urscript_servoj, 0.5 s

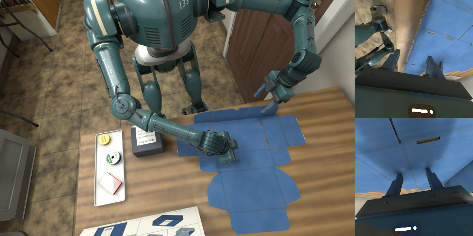R joints 68 4 -81 56 87 -54 -34, 560 111 818, 11 57 -82, -98 19 0, 59. L joints 65 66 -65 105 98 -81 -65, 435 270 910, 1 -36 -93, 98 -18 8, 70. Torso joints 361. Base. Camera 691 -132 1544, -44 9 -90, 32 94 -6
servoj([1.1917, 0.0663, -1.4063, 0.9860, 1.5127, -0.9369, -0.6006]) # right
rq_move(117) # right
servoj([1.1303, 1.1604, -1.1304, 1.8361, 1.7084, -1.4220, -1.1408]) # left
rq_move(93) # left
set_torso([0.361])
set_base([0.000, 0.000, 0.0000])

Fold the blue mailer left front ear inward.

servoj([1.1828, 0.0588, -1.4150, 0.9748, 1.5082, -0.9365, -0.6065]) # right
servoj([0.9528, 1.4520, -1.1222, 1.8064, 1.9605, -1.3641, -1.5043]) # left
set_base([0.000, 0.000, 0.0002])
